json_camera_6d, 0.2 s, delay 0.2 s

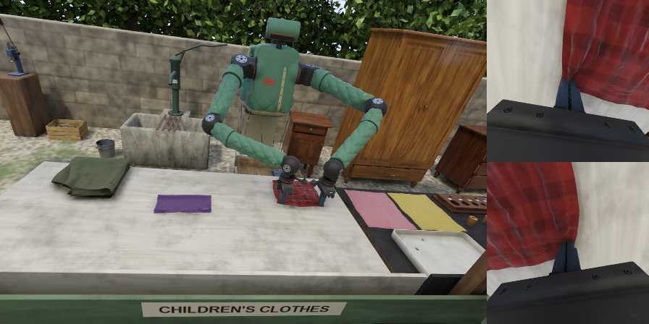R 194 196 1251, -12 87 48, 9 50 -86, 2. L 398 211 1276, -13 87 48, -8 -50 86, 2. Base. Camera 1565, 12 -87 -48
{"right": {"position": [0.194, 0.196, 1.251], "rotation": [0.989, 0.057, 0.136, 0.091, 0.495, -0.864], "gripper": 0.002}, "left": {"position": [0.398, 0.211, 1.276], "rotation": [-0.988, -0.071, -0.136, -0.083, -0.496, 0.864], "gripper": 0.002}, "base": [0.000, 0.000, 0.000]}

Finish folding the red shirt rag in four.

{"right": {"position": [0.198, 0.178, 1.237], "rotation": [0.989, 0.058, 0.137, 0.090, 0.497, -0.863], "gripper": 0.000}, "left": {"position": [0.402, 0.194, 1.262], "rotation": [-0.988, -0.069, -0.136, -0.084, -0.496, 0.864], "gripper": 0.000}, "base": [0.000, 0.000, 0.000]}
